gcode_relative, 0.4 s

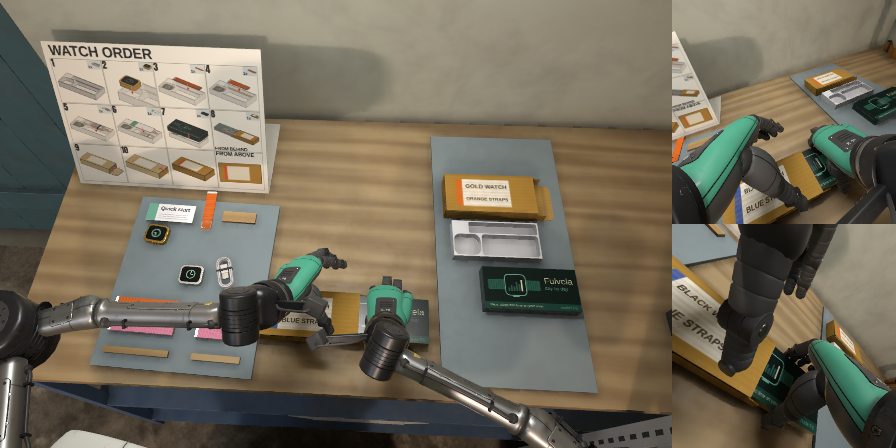R 458 -205 23, 0 -11 -99, 100 -1 0, 93, tips 16 -7 125, 21 102 125, 4 101 125, -12 101 121, -28 94 107. L 468 -119 115, -5 -48 -88, -100 9 0, 96, tips 15 12 123, 21 -106 124, 4 -106 126, -13 -107 122, -28 -104 102. Base. Camera 186 -154 907, 47 4 -88, 6 -100 -2

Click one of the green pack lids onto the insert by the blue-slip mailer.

T1 G91 G1 X-0.1 Y0.7 Z4.7 A0.0 B0.0 C0.0 S92.6
T1 M100 (thumb) -1.0 1.4 0.1
T1 M100 (index) 0.0 -1.3 0.0
T1 M100 (ring) 0.0 -1.2 1.1
T1 M100 (little) -1.0 3.3 -0.8
T2 G91 G1 X-1.6 Y4.7 Z-15.5
